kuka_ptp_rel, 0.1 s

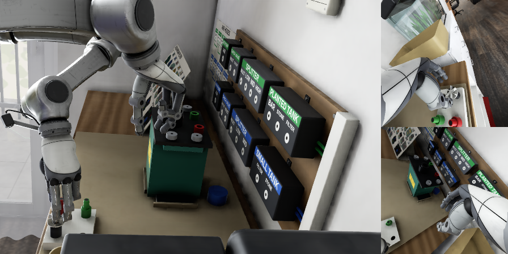R joints 115 87 -98 124 103 -55 24, 572 -267 315, -8 -5 -100, 81 57 -9, 38, tips 14 23 134, 26 78 135, 7 78 135, -11 44 71. L joints 98 13 -92 118 47 -55 78, 393 -258 110, 0 0 -100, -42 91 0, 52, tips 13 -17 134, 26 -85 135, 7 -84 135, -11 -43 71. Torso joints 656. Base. Camera 516 -941 623, 18 90 -40, 98 -13 14

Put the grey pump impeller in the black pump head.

R: GRIP(38.5)
L: PTP_REL {A1 -0.57, A2 -0.21, A3 -0.36, A4 -0.13, A5 -0.70, A6 -0.06, A7 0.11}
L: GRIP(50.6)
L: SET_thumb({thumb_x 0.3, thumb_y -1.2, thumb_z 0.0})
L: SET_index({index_x 0.0, index_y 1.7, index_z 0.2})
L: SET_middle({middle_x 0.0, middle_y 1.0, middle_z 0.0})
